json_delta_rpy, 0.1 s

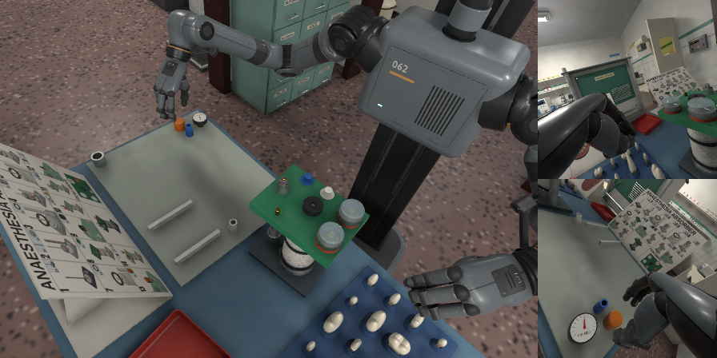R 385 -547 78, 0 0 -100, 97 26 0, 51, tips 16 13 124, 27 81 125, 6 81 125, -13 40 67. L 529 177 235, 23 -53 -82, -84 32 -44, 0, tips 15 -38 123, 24 -49 124, 6 -50 124, -13 -51 121. Base. Camera 849 101 723, -53 -35 -77, -62 78 7

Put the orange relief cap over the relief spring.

{"right": {"position": {"x": 0.0, "y": 0.4, "z": -9.4}}}
